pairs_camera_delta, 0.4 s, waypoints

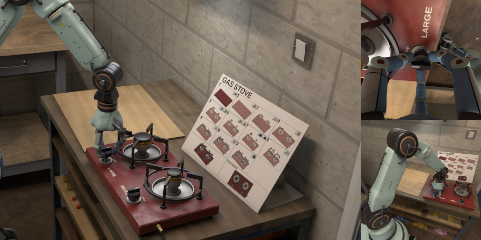R -231 95 1734, -9 88 47, -99 -3 -12, 29, tips 0 -22 146, 20 11 146, -19 11 146. Base. Camera 988, 7 -89 -46

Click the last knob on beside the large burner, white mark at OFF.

position x=+0 y=+7 z=+3 rotation rx=+0.0 ry=-0.3 rz=+0.1 grip=-14 thumb thumb_x=+0 thumb_y=+19 thumb_z=-9 index index_x=-23 index_y=-15 index_z=-13 middle middle_x=+22 middle_y=-13 middle_z=-12 | base forward=+0 left=+0 turn_left=+0.0
